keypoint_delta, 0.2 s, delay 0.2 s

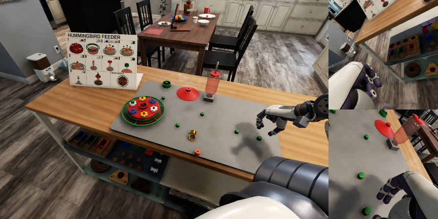R 400 471 383, 2 100 -1, -46 2 89, 27, tips 15 26 124, 24 68 125, 6 68 125, -9 40 66, -21 39 59. L -503 471 69, -1 100 9, 14 9 -99, 23, tips 17 -20 106, 16 -73 108, 6 -44 74, -10 -40 66, -21 -39 59. Base. Head -33 44. Camera 547, 0 69 72, 100 0 0

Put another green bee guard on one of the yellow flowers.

R495541497499499494501499505t500500500i500500500m500501500r500500500l500500500 L500500500500501495499500504t500500500i500500500m500500500l500500500 B500500500
